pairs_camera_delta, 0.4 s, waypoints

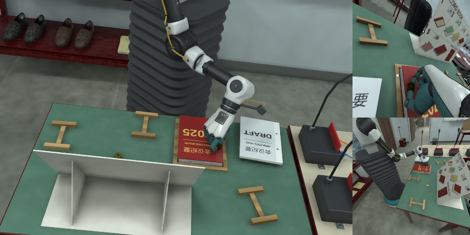R 141 103 1373, -10 74 66, -59 49 -64, 10, tips 17 30 106, 18 64 108, 6 45 63, -10 43 56, -22 42 51. Base. Camera 991, 11 -74 -66

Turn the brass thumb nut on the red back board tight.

position x=+1 y=+0 z=+0 rotation rx=-2.0 ry=+11.2 rz=+10.4 grip=+6 thumb thumb_x=+0 thumb_y=-4 thumb_z=+0 index index_x=+0 index_y=+4 index_z=+0 middle middle_x=+0 middle_y=+0 middle_z=+0 ring ring_x=+0 ring_y=-1 ring_z=+0 little little_x=+0 little_y=-1 little_z=+1 | base forward=+0 left=+0 turn_left=+0.0
